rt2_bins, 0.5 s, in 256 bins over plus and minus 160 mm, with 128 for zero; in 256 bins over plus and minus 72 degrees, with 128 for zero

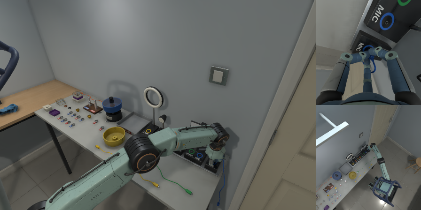R 641 -320 66, 29 1 -96, 96 0 29, 2, tips 0 -3 142, 11 2 145, -12 2 145. Base. Camera -35 -437 818, 68 48 -54, 57 -82 -1

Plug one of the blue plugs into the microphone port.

0 128 128 122 128 128 128 255 128 128 128 128 128 128 128 128 128 128 128 128
